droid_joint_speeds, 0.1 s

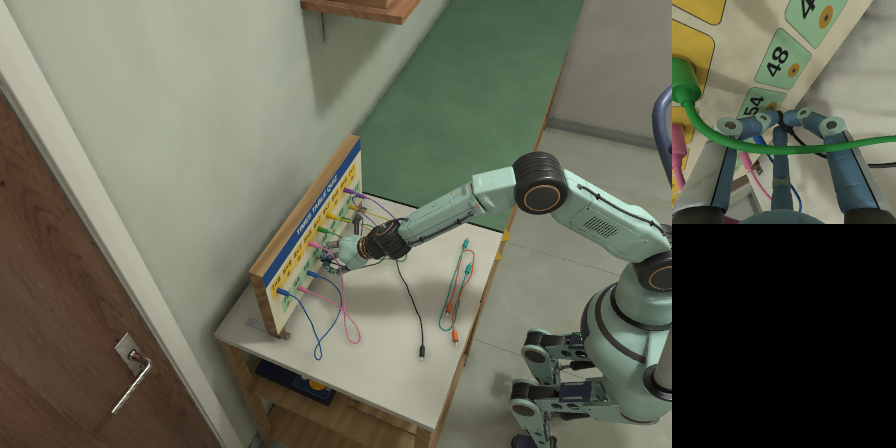R joints -20 41 78 -76 17 -95, 722 202 91, 74 1 -67, -67 -1 -74, 10, tips 0 -15 147, 11 1 144, -12 1 145. Torso joints 193. Base. Camera 259 963 1198, 33 -59 -73, -90 -43 -6

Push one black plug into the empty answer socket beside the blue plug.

[0.02, 0.07, -0.15, 0.25, 0.01, -0.27, 1.00, 0.000, 0.000, 0.000, 0.000, 0.000, 0.000, 0.000, 0.000, 0.000, 0.000, 0.000, 0.000, 0.00]
